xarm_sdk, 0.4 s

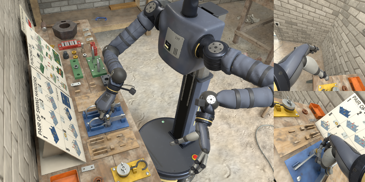R 520 43 61, 0 0 -100, 95 31 0, 5, tips 18 33 106, 18 59 108, 6 45 63, -10 43 56, -22 42 51. L 448 483 247, 78 -13 -61, -4 -99 15, 96, tips 15 12 123, 21 -106 124, 4 -106 125, -13 -107 122, -28 -104 102. Base. Camera 864 797 1025, -41 -60 -69, -84 54 3
right.set_servo_cartesian([519.7, 43.1, 61.3, 179.9, 0.1, 107.9])
right.set_gripper_position(41)
right.move_thumb(17.9, 32.6, 106.4)
right.move_index(18.1, 59.4, 108.2)
right.move_middle(6.4, 45.0, 62.7)
right.move_ring(-10.3, 42.7, 55.7)
right.move_little(-22.1, 41.6, 50.6)
left.set_servo_cartesian([447.5, 483.5, 246.8, 165.7, -51.2, 8.7])
left.set_gripper_position(850)
left.move_thumb(15.0, 12.0, 123.1)
left.move_index(21.1, -105.7, 124.2)
left.move_middle(4.0, -106.2, 125.3)
left.move_ring(-12.6, -106.9, 121.5)
left.move_little(-28.2, -104.4, 102.2)
base.move(0.0, 0.0, 0.0)

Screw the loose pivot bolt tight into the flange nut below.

right.set_servo_cartesian([520.1, 44.1, 60.3, 180.4, 0.1, 133.0])
right.set_gripper_position(94)
right.move_thumb(18.1, 27.7, 107.6)
right.move_index(17.9, 63.7, 108.1)
right.move_middle(6.4, 45.1, 62.6)
right.move_ring(-10.6, 42.6, 55.5)
right.move_little(-21.8, 41.6, 50.5)
left.set_servo_cartesian([447.6, 483.0, 247.1, 165.8, -51.2, 8.6])
base.move(0.2, 0.0, 0.0)
